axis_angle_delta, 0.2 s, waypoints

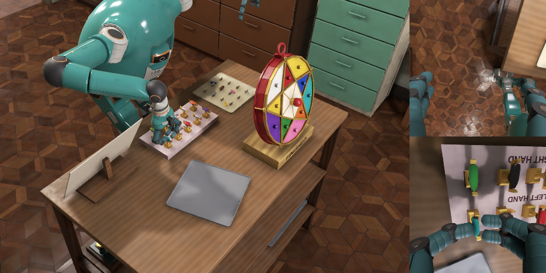R 421 -370 56, 3 17 -99, 15 97 17, 10, tips 0 -14 130, 12 13 131, -12 13 131. L 362 379 211, 1 0 -100, 0 -100 0, 126, tips 0 75 145, 12 -74 147, -12 -74 147. Base. Camera 1063 -1255 1090, -35 64 -68, 87 50 2

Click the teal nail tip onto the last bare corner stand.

right position: 0.1 0.0 0.0; rotation: -0.73 0.67 -0.13 0.4; gripper: 1.0; thumb: 0.0 0.0 0.0; index: 0.0 -0.1 0.0; middle: 0.0 -0.1 0.0
left position: 0.0 -0.1 0.0; rotation: 0.20 0.98 0.04 0.5
base: 0.0 0.0 0.0
